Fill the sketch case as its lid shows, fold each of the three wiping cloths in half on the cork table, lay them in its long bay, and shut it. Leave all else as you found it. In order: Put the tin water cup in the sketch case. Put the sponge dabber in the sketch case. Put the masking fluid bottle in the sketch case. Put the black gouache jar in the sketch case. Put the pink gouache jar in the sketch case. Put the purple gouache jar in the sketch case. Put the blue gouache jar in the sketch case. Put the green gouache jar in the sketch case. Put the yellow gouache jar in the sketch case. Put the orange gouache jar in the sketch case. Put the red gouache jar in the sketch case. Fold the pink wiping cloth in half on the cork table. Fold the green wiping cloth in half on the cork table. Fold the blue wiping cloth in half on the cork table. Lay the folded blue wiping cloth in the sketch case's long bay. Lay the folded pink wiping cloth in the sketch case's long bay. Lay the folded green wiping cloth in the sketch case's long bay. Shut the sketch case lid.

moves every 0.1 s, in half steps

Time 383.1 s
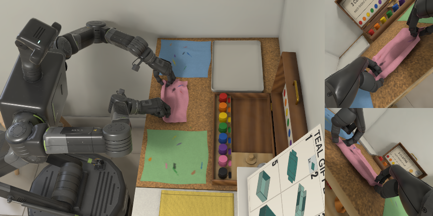C550 R468854532547588496585456530000t516541623i524556625m506555625r490543556l478541551e434788455 L468855580501600500403501526009t516462622i523440625m506436624r490460563l479461557e389825641

L498500499r500500497
Lt500500501i500501500r500500497l500500498
L498500499t500501500r500500497l500500498
Lt499502501i500499501m500501501r500499498l500499499
Lt499503501
Lm500500501r499498501l500499501
Lr499499502l500500502
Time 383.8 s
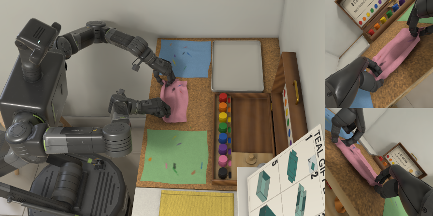C550 R468854532547588496585456530000t516541623i524556625m506555625r490543556l478541551e434788455 L468855580501600500403501526011t515464624i523440625m506437624r490459559l479460554e390825641

Lt500502500r500500503l500500502
Lt500497499i500502499m500502499
Lt501493498i500504499m500504499r500500499l500500499
Lr500500497l500499498
hold
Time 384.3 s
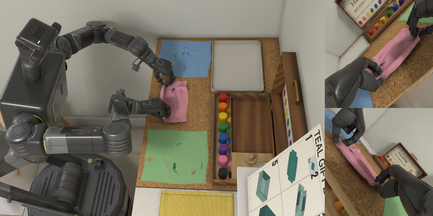C550 R468854532547588496585456530000t516541623i524556625m506555625r490543556l478541551e434788455 L468855581501600500403501526004t516461623i523443624m506440624r490459560l478459554e390825641

L498498499t500496499m500503500r500499497l500499498
L498498499l500499498
hold
Lt500496499i499502500m500502500r499499498l500499498
hold
Li500503499
Lt500496499m500502499
Li500503499r500499500
